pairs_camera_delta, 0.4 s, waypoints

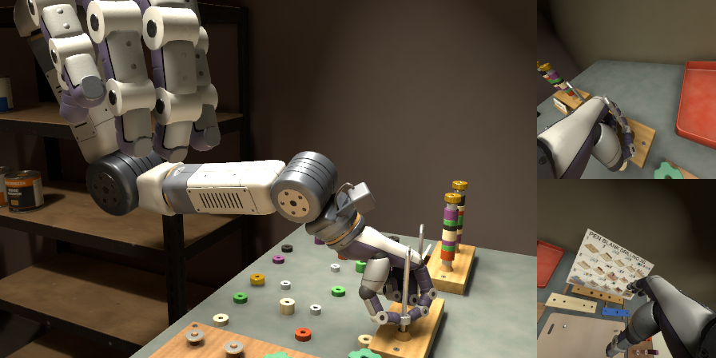R -74 -34 257, 0 97 25, 69 18 -70, 96, tips 15 -12 123, 21 106 124, 4 106 125, -13 107 122, -28 104 102. L 175 190 654, 14 99 -8, -92 10 -37, 4, tips 18 -33 106, 18 -60 108, 6 -45 63, -10 -42 56, -22 -42 51. Camera 387, 0 -97 -25

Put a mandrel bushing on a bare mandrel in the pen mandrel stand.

R: position x=+0 y=+0 z=+0 | L: position x=+0 y=+10 z=+3 rotation rx=+0.1 ry=+0.0 rz=-0.1 grip=-4 thumb thumb_x=+0 thumb_y=-2 thumb_z=-2 index index_x=+1 index_y=+4 index_z=-2 middle middle_x=+0 middle_y=+0 middle_z=+0 ring ring_x=-1 ring_y=+1 ring_z=+1 little little_x=+0 little_y=+0 little_z=+0
